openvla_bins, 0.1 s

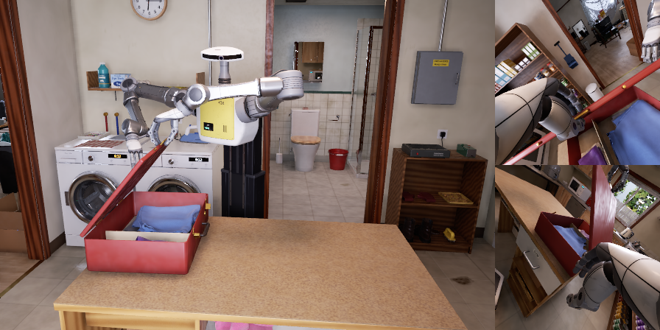R -544 17 1953, 4 99 14, 36 12 -93, 44, tips 14 21 134, 25 81 135, 6 81 135, -11 82 132. L -320 -86 1484, -17 95 27, 98 18 0, 14, tips 17 -41 131, 25 -71 134, 7 -72 134, -12 -70 131. Base. Camera 729, 1 -96 -27

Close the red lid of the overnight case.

128 128 128 128 128 128 108 128 128 128 128 128 128 128 128 128 128 128 128 131 131 129 128 128 128 28 128 126 128 128 129 128 128 128 128 128 128 128 128 128 128
